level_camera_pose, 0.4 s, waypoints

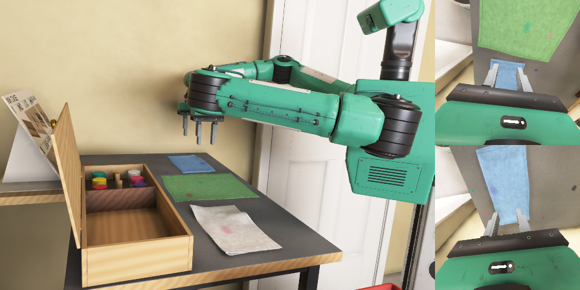R -91 228 1347, 1 100 0, -94 1 -35, 39. L -28 227 1187, 0 100 0, -93 0 -36, 40. Base. Camera 351, 1 20 98, 100 -6 0
R477557587501600500406501465039 L493557547500600500407500464040 B500500500

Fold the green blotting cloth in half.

R486557547501600500406500465039 L501557507500600500407500464040
